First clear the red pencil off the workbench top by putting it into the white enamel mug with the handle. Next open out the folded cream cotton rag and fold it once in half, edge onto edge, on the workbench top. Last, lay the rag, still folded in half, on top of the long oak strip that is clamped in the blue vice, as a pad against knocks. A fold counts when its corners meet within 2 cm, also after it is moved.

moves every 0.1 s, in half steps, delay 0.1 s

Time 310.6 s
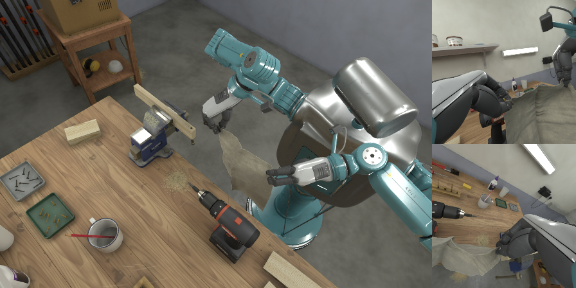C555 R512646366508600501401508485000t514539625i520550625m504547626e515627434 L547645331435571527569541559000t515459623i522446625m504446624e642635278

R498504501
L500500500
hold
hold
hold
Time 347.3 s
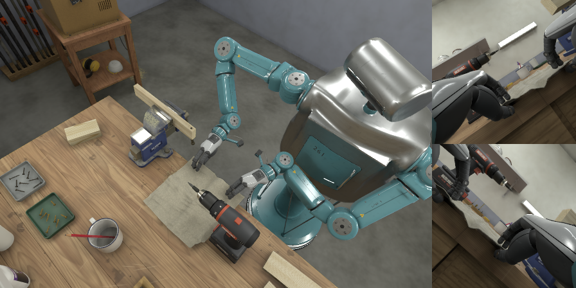C555 R500717375456572446457430442012t515532625i521560625m504558626e525658474 L531717349437570468552569550014t516469625i521441626m504440625e623707321

Rt500505500i500494500m500494500 Lt500495500i500506500m500505500
R501498502t500505500i500494500m500494500 L501498502t499495500i500506500m500505500
Rt500505500i500494500m500494500 Lt499495500i500507499m500505500
Rt500505500i500494499m500495499 Lt500495500i500506498m500506500
Rt500507499i500494498 Lt500494500m500506500
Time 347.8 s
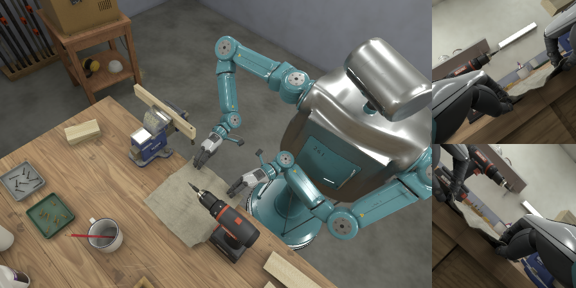C555 R501717376456572446457430442000t515539625i521552626m504550626e525658475 L531716349436570468552569550000t515462625i522449626m504448626e623707321

Rt500507499 Lt500492499
Rt501508497i499495498m500496498 Lt501493498m500502499
Rt501513495i498492497m500494497 Lt502487495i498508497m501504497
R498492497502504499500t502517494i498489496m501493497 L499494498498502501500t502482493i498511495m501506496
R493474491505514496500t502517494m501494497 L495476494496504505500
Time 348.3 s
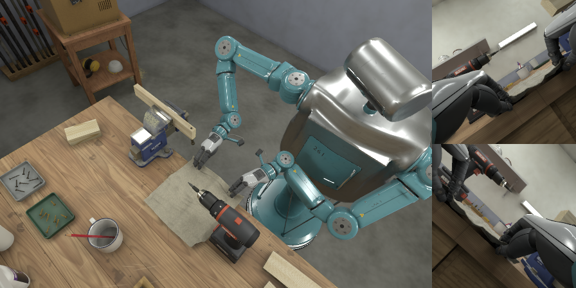C555 R501717376456572446457431442000t514539625i521550626m503548626e525658475 L531716349436570468552569550000t514461625i521450625m504451626e623707321

R488456481508524494500 L488462484495506509500
R482450473509530493500 L479454476493510513500i498511496
R481458472509528493500 L478460474493510513500
R489478483506516495500 L488478484
R496492495 L496492495500502503500
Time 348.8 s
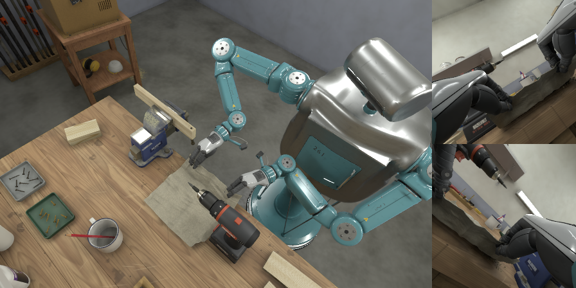C555 R497707371451578461442437448000t514539625i521549625m504548626e521658470 L527707344428562469548576543000t513462625i521451625m504452626e622704316

hold
R500500500
hold
hold
R481486479503512498500 L481488482498504507500e495486484
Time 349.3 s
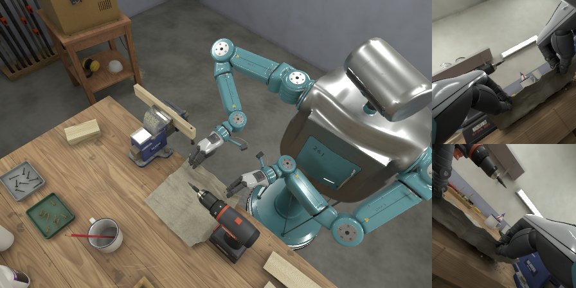C555 R497706371451578462441437449000t514539625i521549625m504548626e521658469 L527706344428562470548577543000t513462625i520451625m504452626e623703315

R462474458506522495500 L462476464496506511500e492476473
R451478447513518490500 L451480450e490474477
R451488450516508485500 L450488452503502500500e487476487
R453494456518496478500 L454494457511498491500e482476496
R458500459519488472500 L459500461518494484500e476468498
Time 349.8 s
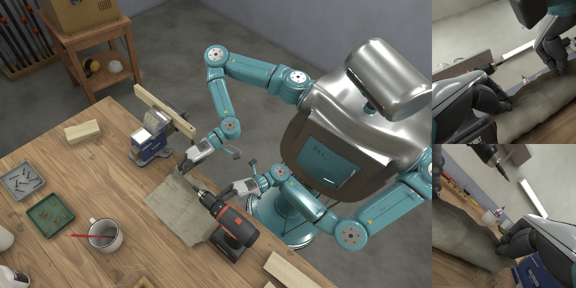C555 R487703361454585475431448450000t514539625i521549625m504548626e513658457 L516702335425559471546578541000t513462625i520451625m504452626e620698311

R462502464518486471500 L465502464518490481500e470460498
R465504464519486472500 L467502465518490481500e469454496
R465506464521486471500 L467506465521492481500e470452498
R465508464519486470500 L467506465521492481500e473452501
R466510466519486470500 L469508466519492482500e471452505
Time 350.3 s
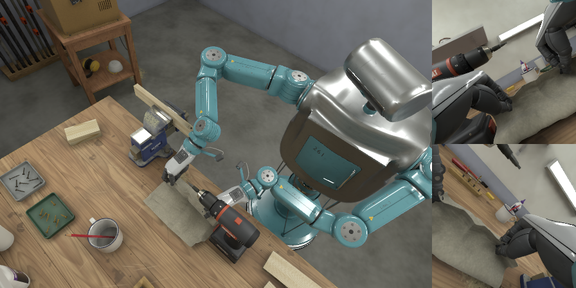C555 R477704351481597488428477434000t514539625i521549625m504548626e509653448 L507704325438576478554561558000t513462625i520451625m504452626e613688310

R471512469519486472500 L471508469517492482500e473456508
R483506478512492483500 L482506481511494489500e483472508
R494502492e497506487
hold
hold
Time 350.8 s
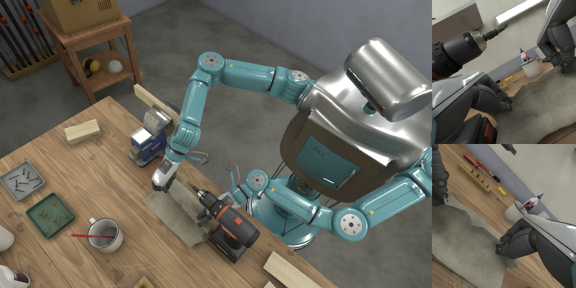C555 R473706346497600497431496427000t514539625i521549625m504548626e507651436 L503706320447583484557549566000t513462625i520451625m504452626e608680312

hold
hold
hold
R492504493504496492500 L492506493502500499500
R483508485509494483500 L485512484505498496500e492486506
R477510477512492476500 L482514481505498496500e488480507
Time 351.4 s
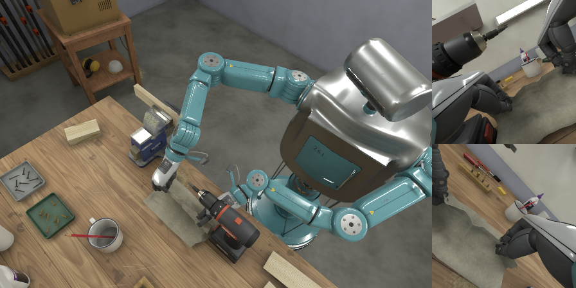C555 R473706346499600498432498427000t514539625i521549625m504548626e506651436 L503706320447583484557549566000t513462625i520451625m504452626e608680312

R476512476513492475500 L484514482504498495500e489482509
R478516474513492475500 L485516484504498495500
R479520476512492476500 L488516484505498496500
R481522482510494480500 L488516484
R486522485506496485500 L490516487502500499500
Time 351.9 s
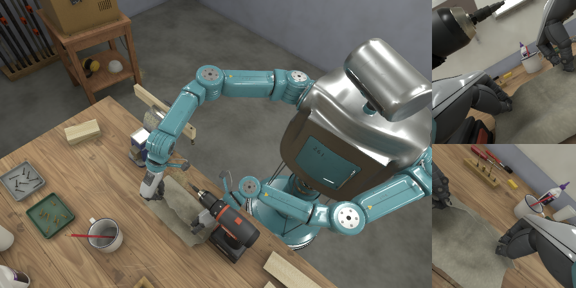C555 R468710340521597510440521423000t514539625i521549625m504548626e506653418 L499710315451586486557544569000t513462625i520451625m504452626e606676314

L495510494502500499500
R498506497502498499500
R498500501
hold
hold
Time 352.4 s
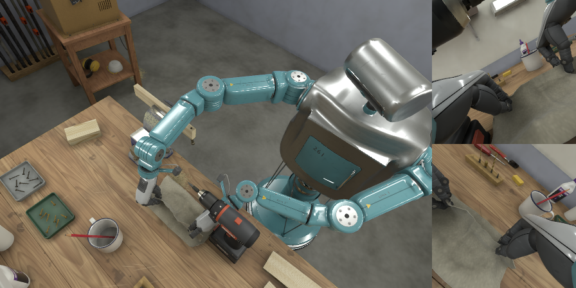C555 R466713338527595514443527422000t514539625i521549625m504548626e507655410 L497712314452587487558542570000t513462625i520451625m504452626e605677316

R494500495499500498500 L498502497
R490502487 L495504494
R488504484499498498500 L492504493
R489504486499498498500 L492504493
R493502491
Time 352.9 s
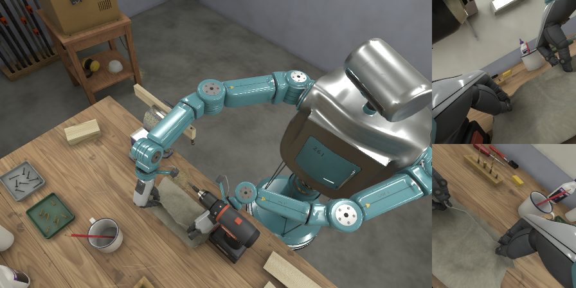C555 R464713336528595513444528422000t514539625i521549625m504548626e508656406 L496713312452587487558542570000t513462625i520451625m504452626e605677317

hold
R500500500
hold
hold
hold
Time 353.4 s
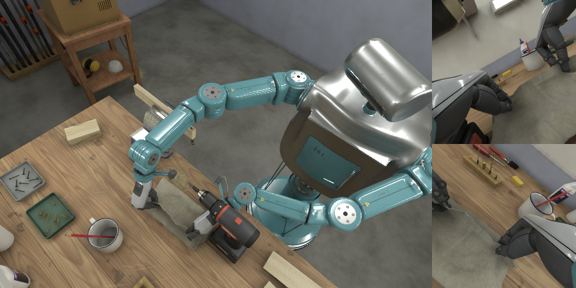C555 R464713335529595513444528422000t514539625i521549625m504548626e508656403 L496713312452587487557543570000t513462625i520451625m504452626e605676317

R498498497t502516494 L499498498t503483494i500509496m500504497
R496496495t502508497i500498499m500502499 L498498497t503491497i500502499m500498499
R495496494t501494499i500511501m500512499 L496498495t502505499i500488501m500487500
R496494495t501486499i500519500m500517500 L496498495t502513499i500480501m500480500
R496494495t501484499i499520500m500518500 L498496497t502515499i500479499
R496494495t500489500i500512499 L498496497t500511500i500487499m500490500
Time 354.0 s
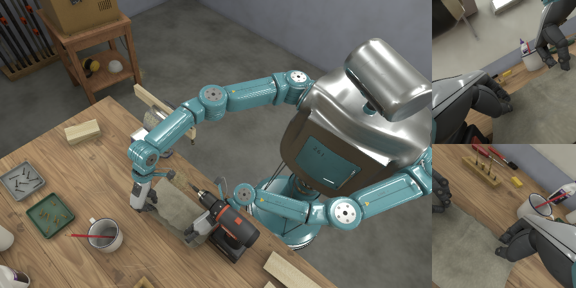C555 R463712334529595513444527422009t515534624i521558626m504558625e509656401 L495713311452587487557542570010t515466624i521443626m504440625e604676318

Rt500496501 Lt500504500i500495500
R499500498t500500501
hold
hold
hold
R501490502498496501500t500495499i500504500m500504500 L513482517500502500500
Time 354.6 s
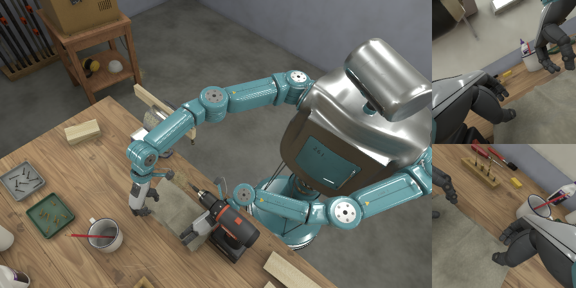C555 R462712333529595513444527422030t515524625i521570625m504569625e510656399 L495712311452587487557542570031t515476624i521430625m504430625e604676318

R505482504497494502500i500505500m500505500 L529466538497506500500
R509480505496490505500 L552468554496512501500e528504445
R514484505495488506500t500498500 L571480559493520501500e540510434
R514490505493486508500 L586484552493524501500e548510428
R514496505493484508500 L593480542493524498500e552502430
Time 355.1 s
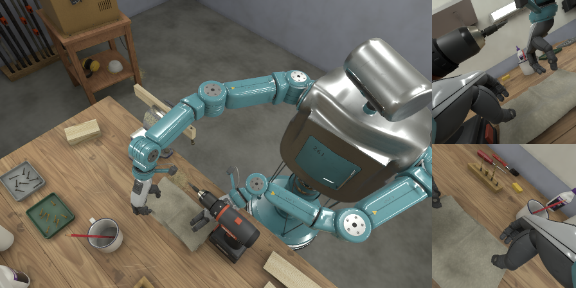C555 R464708334525596512449524417040t515520624i521574625m504574625e508654405 L505706321450586488563545563031t515476624i521430625m504430625e610677307

R514500505492482509500 L596472526494524495500
R516502505491482507500 L598468512494524492500
R516502505491482507500 L598466502494524492500
R514500505492482509500 L600466498493526491500e567470433
R514500505493482508500e496496528 L601470493494528489500e575464434
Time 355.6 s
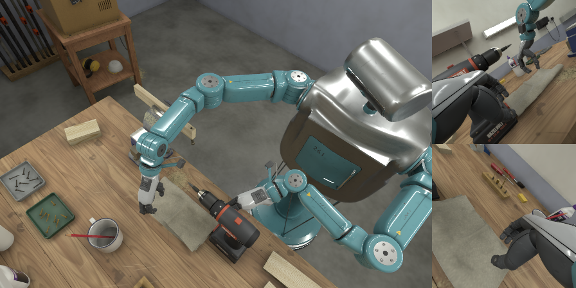C555 R467708335516598508461514409040t515519624i521574625m504574625e506655414 L530699327451587494576546545031t515476624i521430625m504430625e625675289

R515500506493484508500 L599476487494532489500e588464437
R514500505493484508500 L591484480497534490500e597466442
R514500505493484508500 L584490478497534490500e602466451
R512502503492486506500 L574496478497532490500e595466462
R510500503494488505500 L561496481497528492500
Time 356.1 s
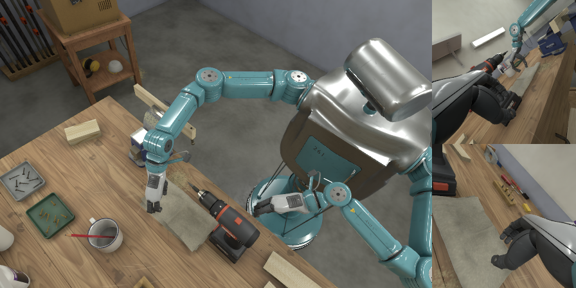C555 R471708336507600504475505403040t515519624i521574625m504574625e505655421 L555694324458591502589541520031t515476624i521430625m504430625e647667274

R505502504497492502500 L534498489499516496500
L512498496
hold
R500500500
hold
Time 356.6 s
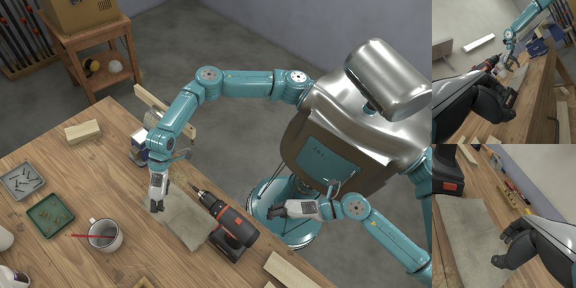C555 R472708337504600501481502402040t515519624i521574625m504574625e505656424 L563693321461592506592538508031t515476624i521430625m504430625e659663271

hold
Re501484502
Re500472497
Re501466494
Re502470496
Re502474496
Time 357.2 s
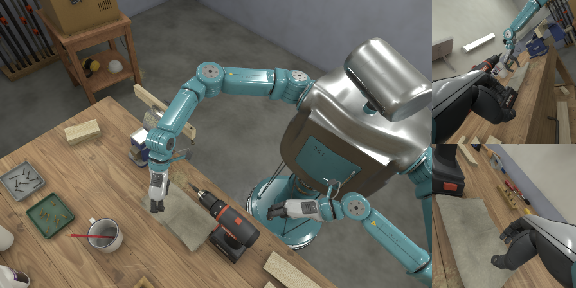C555 R472708337504600501481502402040t515519624i521574625m504574625e505651423 L563693322461592506592538508031t515476624i521430625m504430625e659663271

hold
Re502490499 L500500500
hold
hold
hold
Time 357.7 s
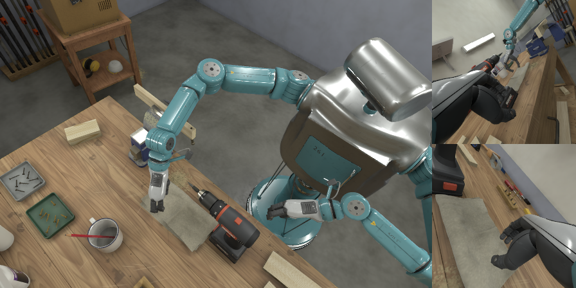C555 R472708337504600501480502402040t515519624i521574625m504574625e506647422 L563693321461592506592538508031t515476624i521430625m504430625e659663271

R498500507501512502500 L475504507501492502500t500505500i500495500m500495500
R495498514504524502500 L448508515502484503500
R493498518504534502500 L430512521505480504500
R492498519507538502500 L424514523506476505500i500499500
R495498519507540502500 L420514521505474506500e412526543
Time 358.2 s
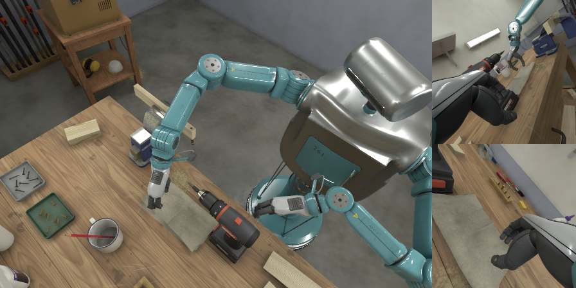C555 R471708340503600503463504407040t515519624i521574625m504574625e506644425 L552695324459591504590539519040t515480624i521426625m504426625e648667274

R493496521505540504500e503486510 L418516521504474505500e416522548
R493498521504540505500e501498514 L415520515504474505500e422522553
R495498519505538506500e500500510 L417522511504472505500e429524558
R498498520503538508500 L417526504504472505500e433522560
R499496518501538512500 L418528498504472505500e439518562
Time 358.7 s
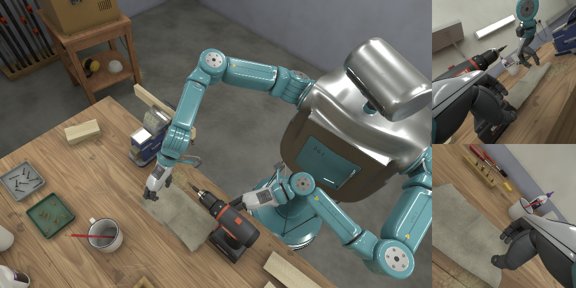C555 R469707345501600507433505426040t515519624i521574625m504574625e507642427 L530700328456590498581541542041t515481624i521426625m504425625e627673287

R500500520501538512500 L420526491502474503500e447512562
R502500519501538514500e499502498 L424522483502476503500e453506560
R503500518501538514500e498512497 L429520474503480500500e458500553
R503502518499538516500 L433516466502484499500e464494548
R506502518501536517500 L441514463502488499500e469492545
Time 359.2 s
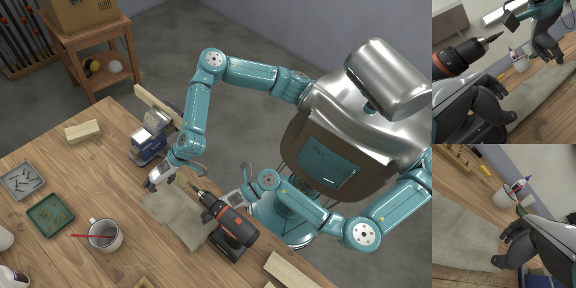C555 R469707350491599509412496453040t515519624i521574625m504574625e507641428 L510706324456589491570541559041t515481624i521426625m504425625e612676303

R508500517499536518500 L451516462503490498500e473492541
R505504516499536518500 L460522465505492496500e478494537
R503510513499534516500 L468526469504494495500e482496532
R499522506500522510500 L481528479504496495500e488502524
R495532496501510504500 L493526491505498496500e495504514
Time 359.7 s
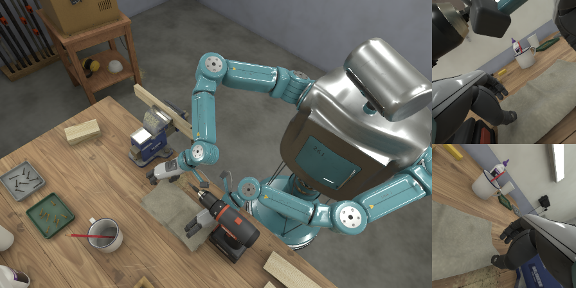C555 R470709354479597513403481483040t515519624i521574625m504574625e506642423 L499712316460591490566536566041t515481624i521426625m504425625e605674314

R491536492 L498516497503500498500e501504507
R493534491 Le501502502
R495522494
hold
L500502500
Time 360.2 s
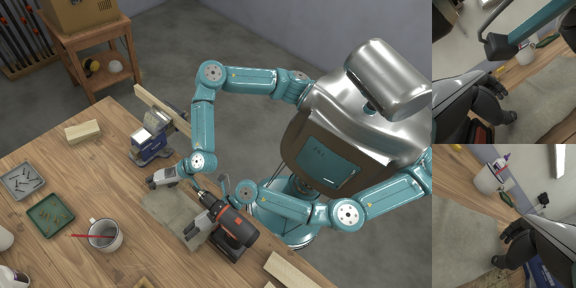C555 R468715353478597513403480485040t514519624i521574625m504574625e506645418 L499714315462592492567534567040t515481624i521426625m504425625e605674316

hold
Rt502500500
R502504503 L501504502
R507502509 L506504505t499501500
R516502518 L511504511
R526502523t501498501 L515504516
R528502526 L519504521
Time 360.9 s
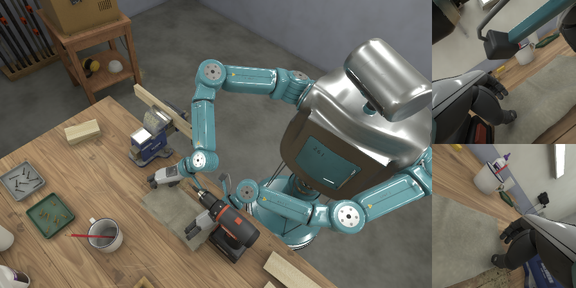C555 R470715354478597513403481485039t516521624i521574625m504574625e506645420 L500715316462592492567534567039t516479624i521426625m504425625e605675315

R528502526 L519504518t499504501
R522504521t500497501 L515504513
R514504515t500496501 L510504510t499505501
R506504508
R504504505t499495500 Lt499506500
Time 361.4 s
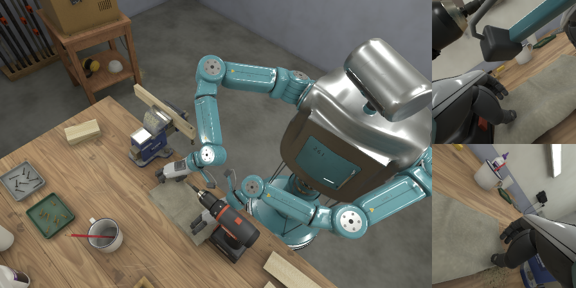C555 R476715360478597513403480485038t516521625i521574625m504574625e506645425 L504715320462592491566534567038t515478624i521426625m504425625e607677312

hold
hold
Lt499506501
R500500500502498499500 L501504502t499507501
R499486498502490496500 L506502501502500493500
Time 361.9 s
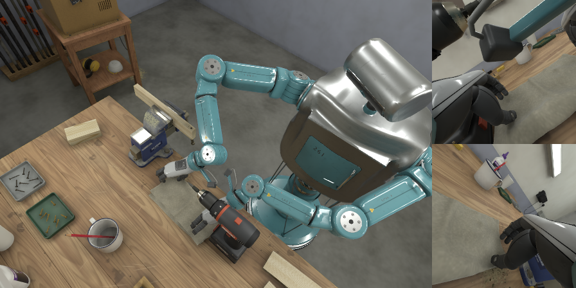C555 R476715360478597513403480485040t515519624i521574625m504574625e506645425 L504715320462592492567534567039t515479624i521426625m504425625e607677312

R495470496502480493500 L510500500505500486500e495478496
R491470492503472490500t500501500 L513498500505500484500e492468496
R490480487503468488500t500502500 L513498500505500481500e493472501
R486492485505466486500 L513500500507500479500t499502500
R486500485505466486500 L511502501507500479500t500498500
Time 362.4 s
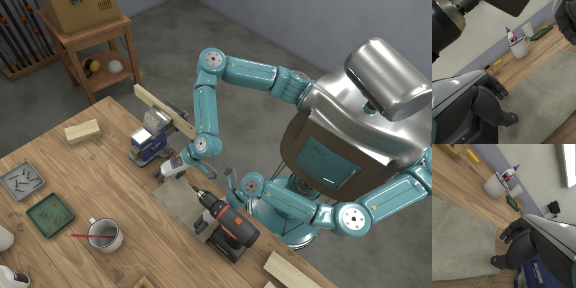C555 R475710358484598512407489464041t515518625i521574625m504574625e507643431 L508714320474596496570522568045t515486625i521426625m504425625e606672312

R488508484505466486500 L508504501507500479500t500496499e488478514
R489514486503468488500 L504504499507500479500t501496499
R491524492504478492500 L502504496505498481500
R496530498502488496500 L502506499505498484500t500499500
R500522500 Li500501500e490486513
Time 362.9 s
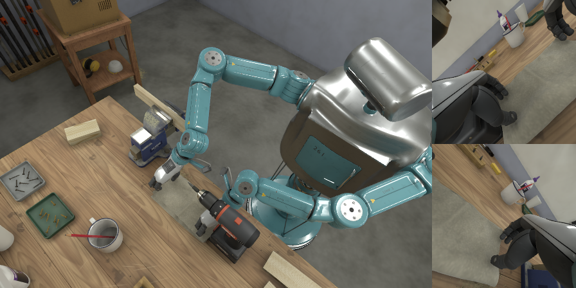C555 R472714355491599513419500441041t515519625i521574625m504574625e507644433 L510716320492600501572505569041t515481624i521426625m504425625e603668316

R500508500 Lt500496500i500504500m500502500
L500500500500500500500t501491499i500506499m500503499
Lt501493499
Lm500503500
Lt499500500
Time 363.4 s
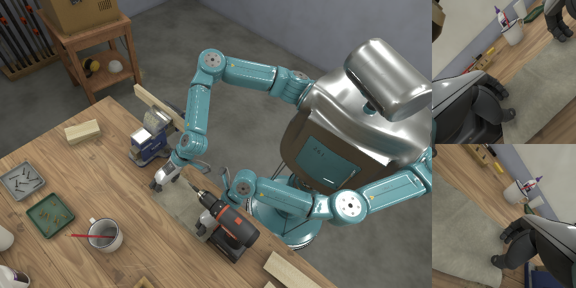C555 R472716355491599512420500441041t515519625i521574625m504574625e506645433 L510716321494600502572503569029t516474623i521431625m504428624e602666318

R502500499499498498500 L500502500t499502501i500499501m500501501
R505502494495496496500 L500504500
R505506494495496496500 L500506500i500500501m500501500
R505508496 L500508500i500501500
R502506499499500498500 L500510500i500502500
R500506500 Lm500501500
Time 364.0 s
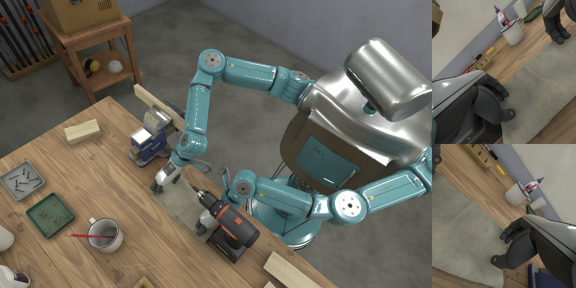C555 R473717354492599510421500439041t515519625i521574625m504574625e506646433 L510717321494600502572503569030t515476624i521431626m504430625e602666318

R497508500t500501500
hold
R500508500
Ri500500501
hold
Rt501503500m500498500 Lt501500500m500501500
Rt501506500i500495500m500495500 L499508498t501494499i500504499m500503500
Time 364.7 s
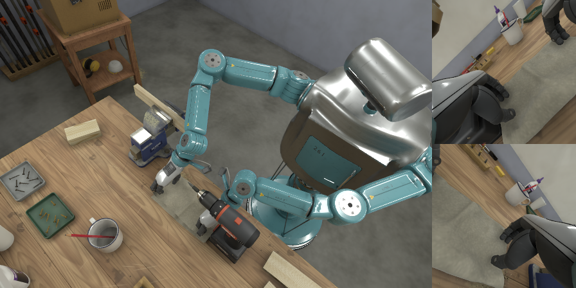C555 R473717353492599509421499439040t515519625i521574626m504574625e506646433 L510717321494600502572503569029t515475624i521432626m504431625e602666318

Ri500494500m500495500 Lt501488498i500508498m500505499
Rt500506500m500495500 Lt502481495i499512496m500507498
Rt500505500i501494500m500495500 Lt501484495i499510497m500506498
Rt500505500i501494500m500495500 Lt501489497i500507498m500505499
Rt500506500i500493500m500495500 L502506499
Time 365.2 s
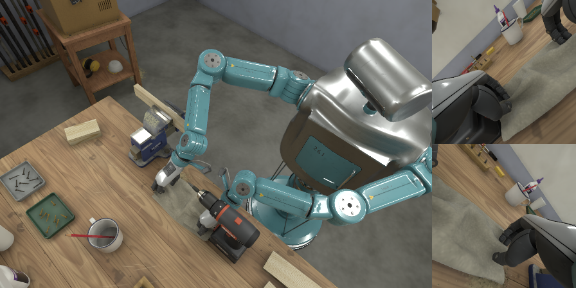C555 R473717353492599509421499439026t515526625i521568626m504567625e506646433 L510717321494600502572503569003t516459620i520443622m504438623e602667318

Rt500506500i500493500m500495500 Li500505499m500503500
Rt500506500i500493500m500495500 L500508500t500493498i500506499m500504500
Rt500506500i500493500m500494500 Li500507498
Rt500506499i500492499m500494499 L500508500t500492497i499507498m500504500
Rt500506499i500492499m500494499 Lt500491497i499508498m500504500
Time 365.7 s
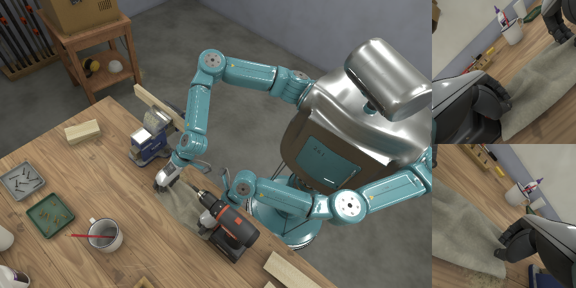C555 R473716353492599508421499439010t515534625i521559626m504558626e506646433 L510717321494600502572503569001t517459621i521444623m504441623e602667318

Rt500506500i500492500m500495500
Ri500499500m500495501 Lt501490496i500509497m500503499
Rt500506499m500495500 Lt501489496m500503499
Rt500509499i500500499m500494499
Rt500507498i500495499m500498499 Li499509497
